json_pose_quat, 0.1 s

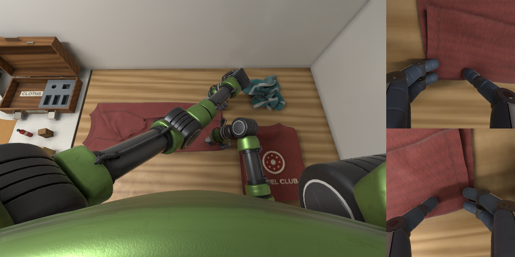R 333 -116 20, 0 0 -100, -9 -100 0, 38, tips 0 -29 145, 12 27 146, -12 27 146. L 542 -117 20, 0 0 -100, 10 100 0, 38, tips 0 28 145, 12 -26 147, -12 -27 147. Base. Head 0 68. Camera 89 -1 827, 38 0 -93, 0 -100 0
{"right": {"position": [0.333, -0.116, 0.020], "rotation": [0.000, 0.999, -0.046, 0.001], "gripper": 0.038, "thumb": [0.000, -0.029, 0.145], "index": [0.012, 0.027, 0.146], "middle": [-0.012, 0.027, 0.146]}, "left": {"position": [0.542, -0.117, 0.020], "rotation": [0.001, -0.048, -0.999, 0.001], "gripper": 0.038, "thumb": [0.000, 0.028, 0.145], "index": [0.012, -0.026, 0.147], "middle": [-0.012, -0.027, 0.147]}, "base": [0.000, 0.000, 0.000], "head": [-0.002, 1.185]}

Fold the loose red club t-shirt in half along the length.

{"right": {"position": [0.333, -0.116, 0.018], "rotation": [0.000, 0.999, -0.046, -0.001], "gripper": 0.036, "thumb": [0.000, -0.026, 0.145], "index": [0.012, 0.025, 0.147], "middle": [-0.012, 0.025, 0.147]}, "left": {"position": [0.542, -0.116, 0.018], "rotation": [0.002, -0.048, -0.999, 0.002], "gripper": 0.037, "thumb": [0.000, 0.026, 0.145], "middle": [-0.012, -0.025, 0.146]}}
